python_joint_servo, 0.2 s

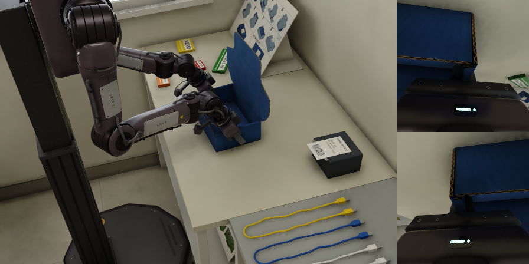R joints -7 7 -27 87 17 -52 14, 467 -119 26, 48 -1 -88, 3 100 0, 9. L joints -7 8 -25 87 12 -50 15, 475 126 28, 50 -1 -87, 1 100 -1, 9. Torso joints 859. Base. Camera -5 -1249 1099, 21 74 -64, 94 -34 -8
right.servo_j([-0.120, 0.117, -0.465, 1.522, 0.298, -0.902, 0.237])
right.gripper.move(0.009)
left.servo_j([-0.117, 0.144, -0.440, 1.525, 0.217, -0.872, 0.268])
left.gripper.move(0.009)
torso.move(0.859)
base.move(0.000, 0.000, 0.000)

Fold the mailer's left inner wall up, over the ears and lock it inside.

right.servo_j([-0.129, 0.121, -0.469, 1.481, 0.294, -0.826, 0.245])
right.gripper.move(0.026)
left.servo_j([-0.117, 0.145, -0.449, 1.478, 0.237, -0.827, 0.276])
left.gripper.move(0.026)
torso.move(0.856)
base.move(0.000, 0.000, 0.001)
